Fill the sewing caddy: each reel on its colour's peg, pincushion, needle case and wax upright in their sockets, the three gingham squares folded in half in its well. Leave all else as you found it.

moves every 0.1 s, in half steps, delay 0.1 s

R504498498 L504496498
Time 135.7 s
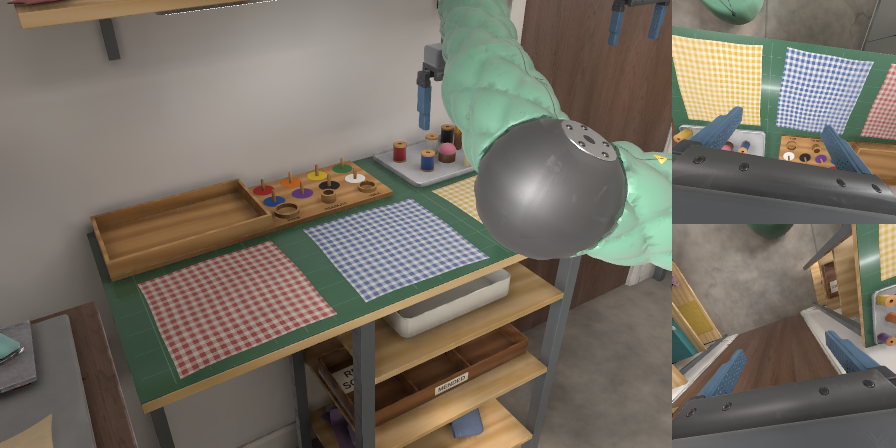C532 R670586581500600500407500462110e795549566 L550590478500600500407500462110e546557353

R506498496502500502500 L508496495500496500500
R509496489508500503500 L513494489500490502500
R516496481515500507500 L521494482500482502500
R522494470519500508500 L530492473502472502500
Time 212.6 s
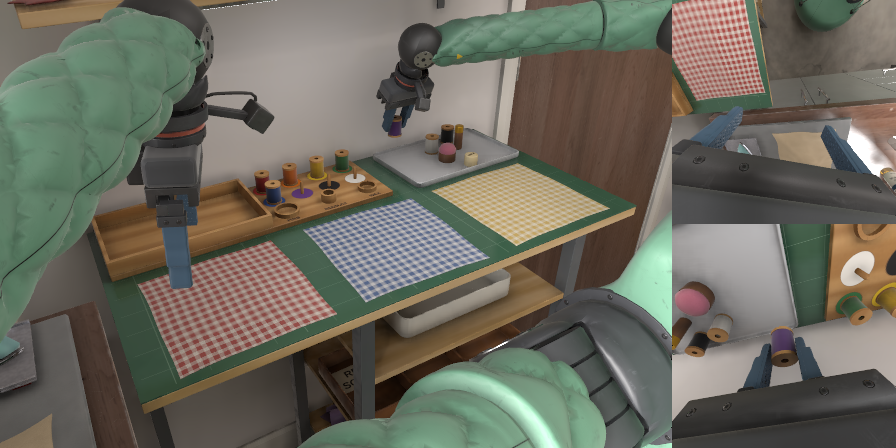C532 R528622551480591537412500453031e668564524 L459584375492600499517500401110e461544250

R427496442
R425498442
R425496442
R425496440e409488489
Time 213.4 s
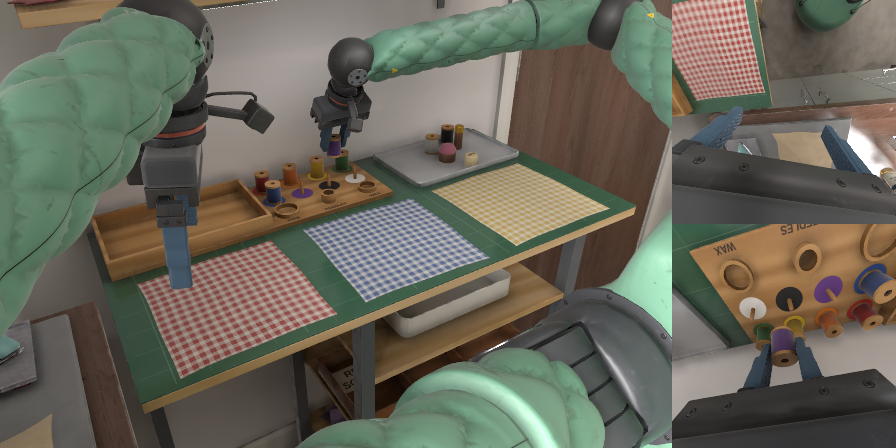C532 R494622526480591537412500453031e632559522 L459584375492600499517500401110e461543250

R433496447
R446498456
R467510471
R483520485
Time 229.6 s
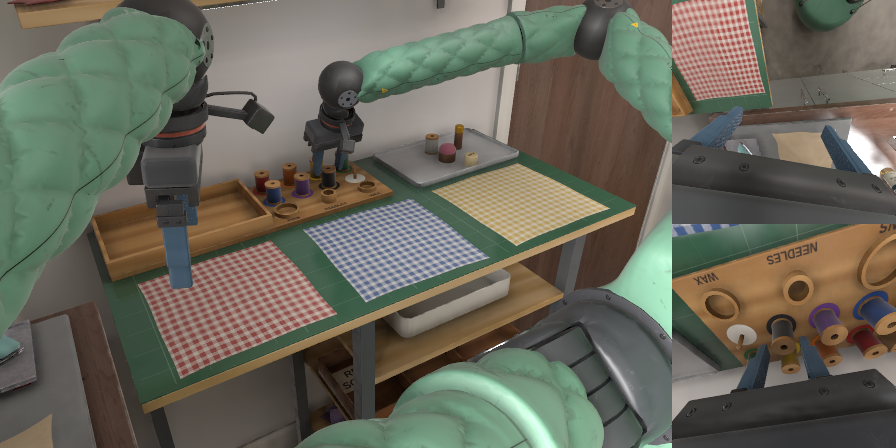C532 R493631523483593532412500453042e627563522 L459584375492600499517500401110e461543250

R547458530
R566476545
R579490556
R583496559498500500500e575512512
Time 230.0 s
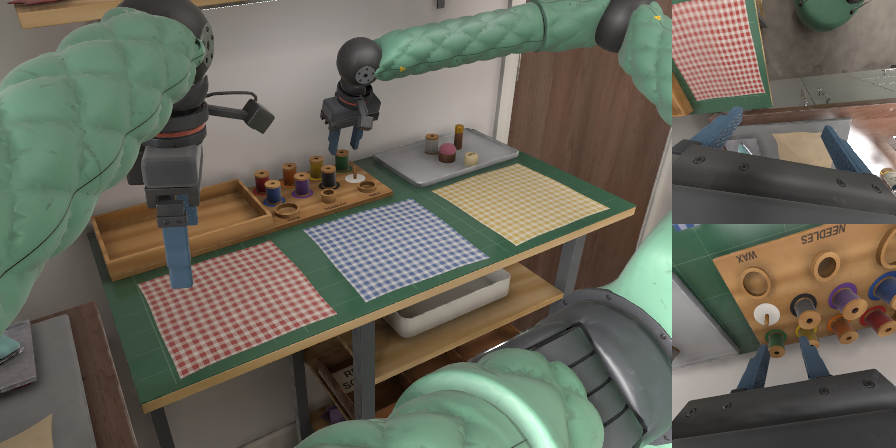C532 R504624530483593532412500452042e637561523 L459584375492600499517500401110e461543250

R583498557498500500503e573512508
R583496559e573514506
R585498559e571516504
R583498557
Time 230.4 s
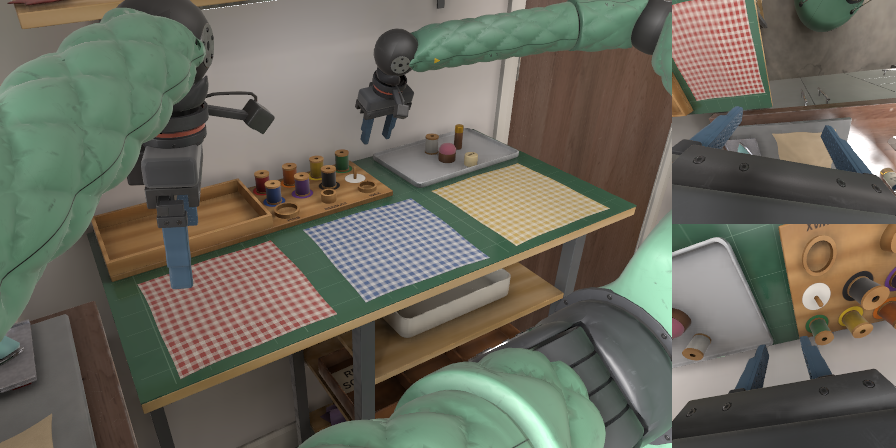C532 R522624543483594531412499452045e655563525 L459584375492600499517500401110e461544250

R583498557
R585498561500500498500
R581498558
R579500556e558516495
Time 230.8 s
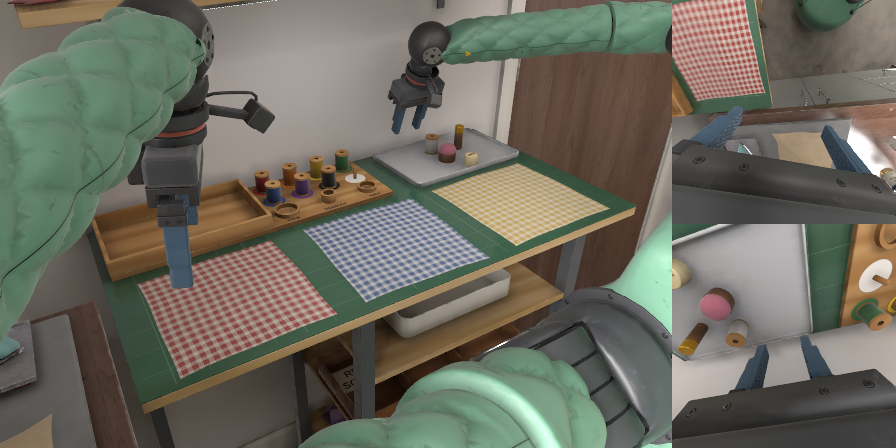C532 R540624556483594531412500452045e673566524 L459584375492600499517500401110e461544250

R572504550498500500500e552514494
R551516534
R534532523
R517542511
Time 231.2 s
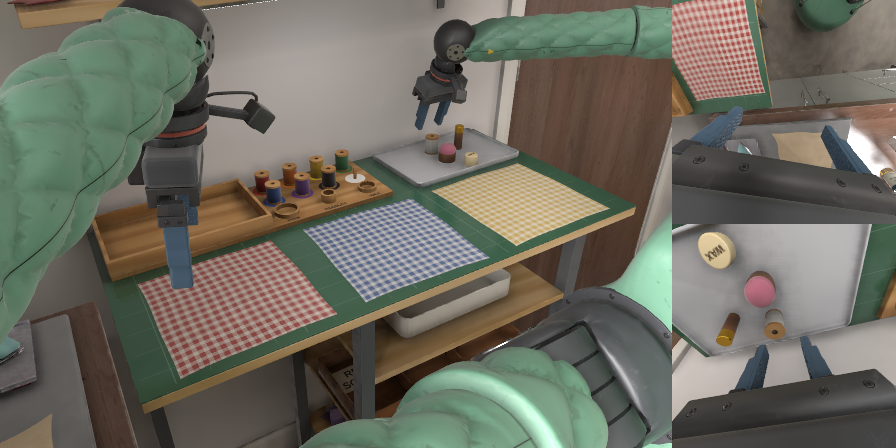C532 R553627565483594530412499452045e685569523 L459584375492600499517500401110e461544250

R508546503
R504542500
R504534500
R502520498
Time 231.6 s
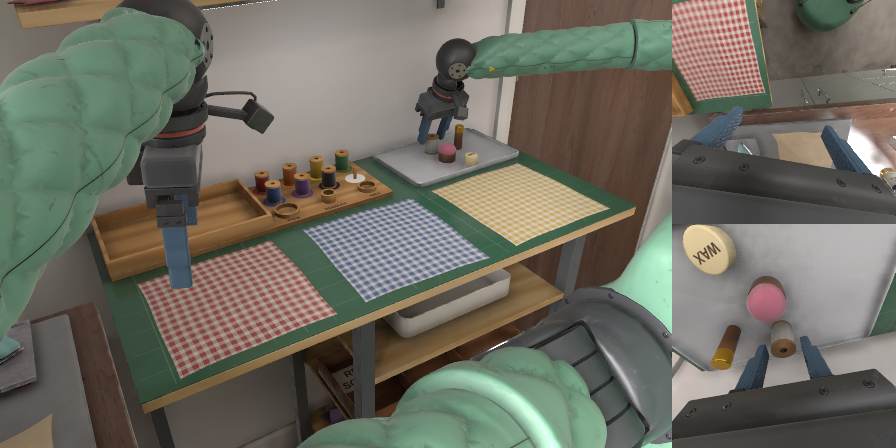C532 R554637566483594530412500452045e687574523 L459584375492600499517500401110e461544250

R502514498
hold
hold
R502498500500500500496
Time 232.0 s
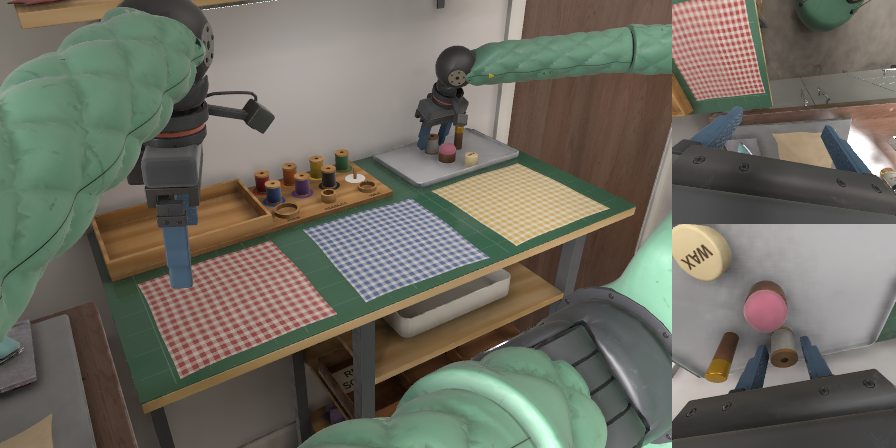C532 R554640566483594530412500452045e687576524 L459584375492600499517500401110e461544250

hold
hold
R504498498500500500496
hold
R502496500500500500496
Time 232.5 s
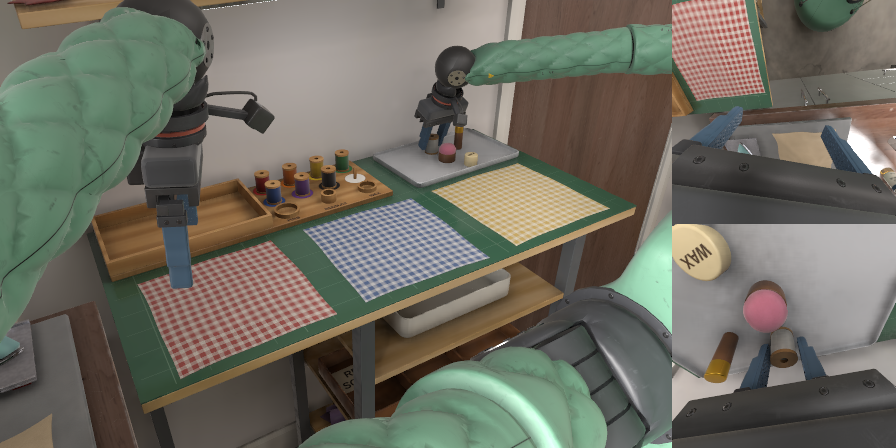C532 R554640566484594530412500452037e687576524 L459584375492600499517500401110e461544250

R502496500
R502498500500500500496
hold
hold
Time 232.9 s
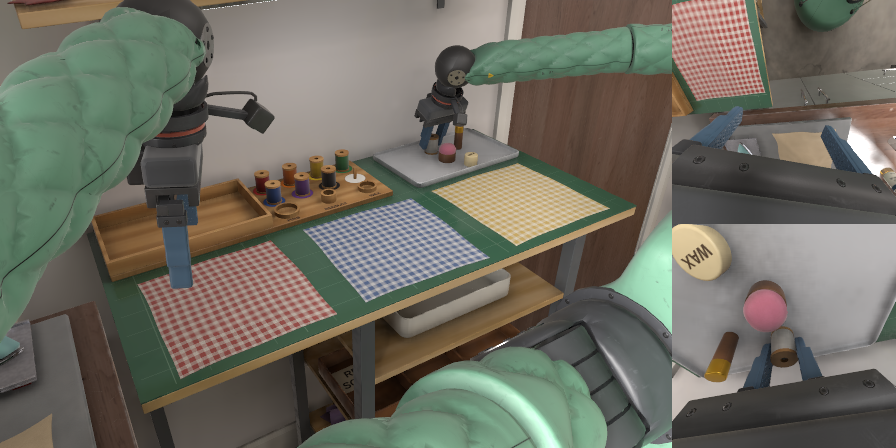C532 R554640566484594530412500452031e686576524 L459584375492600499517500401110e461544250

hold
R504498500500500502496
hold
hold
hold
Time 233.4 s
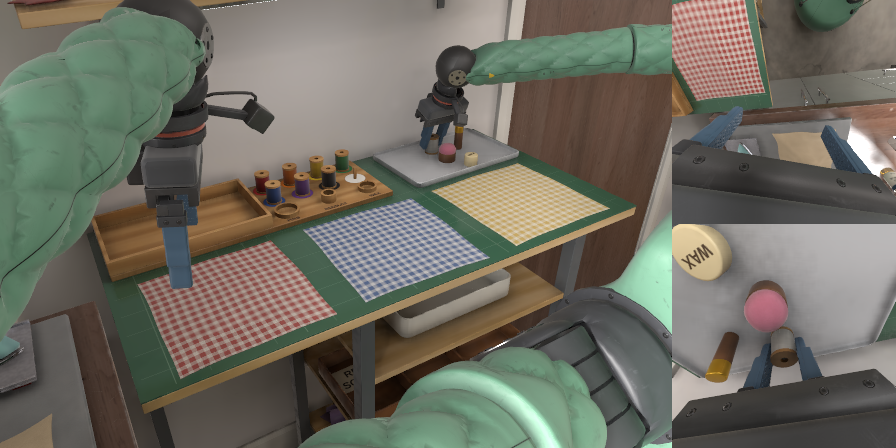C532 R554640566483594530412499452031e687576524 L459584375492600499517500401110e461544250

hold
R502490498
R502478498e492486499
R502462500e490484499
R502450498e492484499
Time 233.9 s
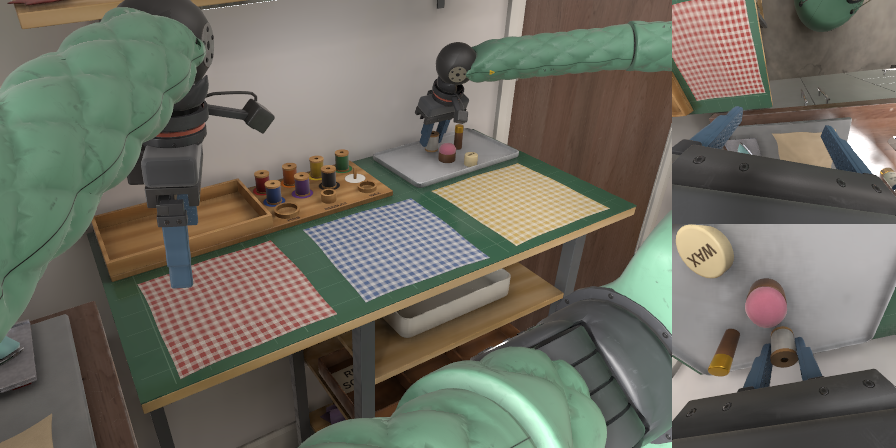C532 R554637566483594530412499452031e687575523 L459584375492600499517500401110e461544250

R498442494e486482499
R489442489e480478500
R470456474e464480503
R451474460e448482506
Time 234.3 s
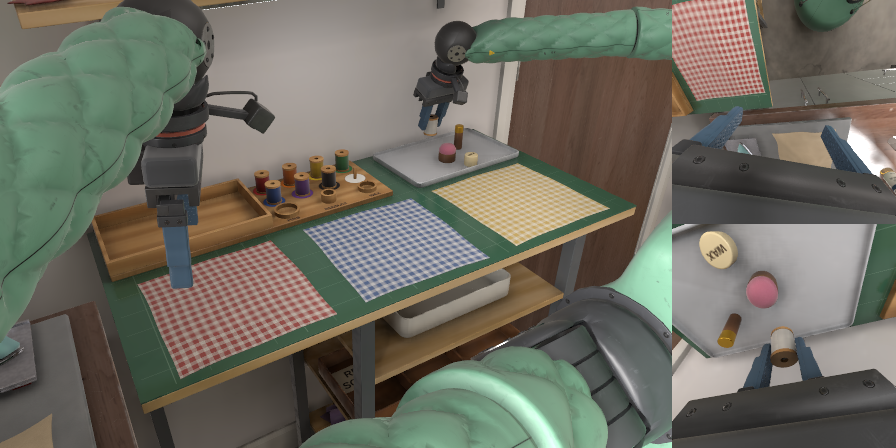C532 R552626564483594530412499452031e686570523 L459584375492600499517500401110e461544250

R438490449
R431494445
R433498443500498500500
R433498443
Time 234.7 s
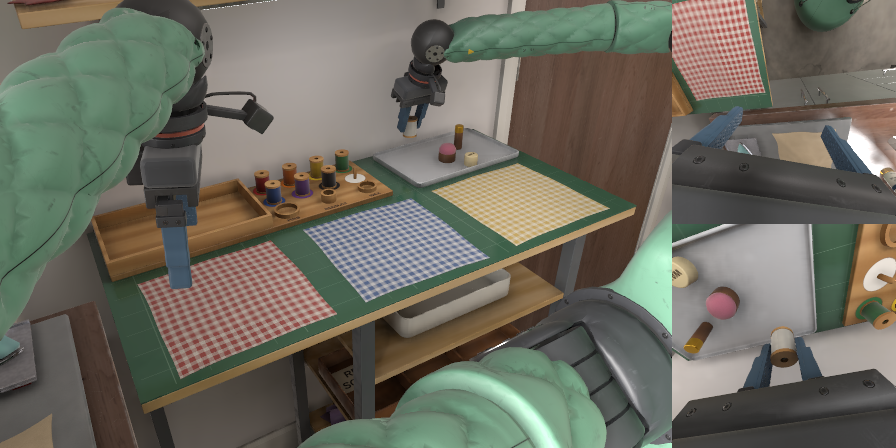C532 R538624554484594530412500452031e674566524 L459584375492600499517500401110e461544250

R433498443e422486502
R431496443
R433496445
R433498445
